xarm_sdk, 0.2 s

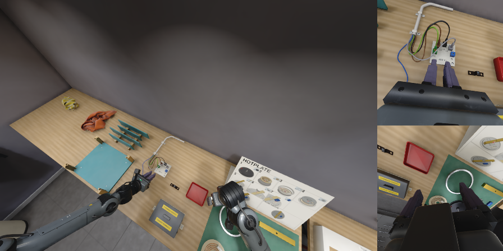R 274 -167 211, 0 0 -100, 0 -100 0, 94. L 482 192 77, 56 -48 -68, -62 -79 4, 20. Base. Camera 232 -10 918, 58 -8 -81, -14 -99 0
right.set_servo_cartesian([273.7, -167.0, 211.5, -179.9, 0.0, 0.0])
right.set_gripper_position(850)
left.set_servo_cartesian([482.4, 191.8, 77.3, 176.4, -47.2, -35.3])
left.set_gripper_position(179)
base.move(0.0, 0.0, 0.0)

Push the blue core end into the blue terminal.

right.set_servo_cartesian([274.0, -167.1, 211.7, -180.0, 0.0, 0.0])
left.set_servo_cartesian([471.1, 224.0, 83.6, 176.9, -38.0, -35.2])
left.set_gripper_position(178)
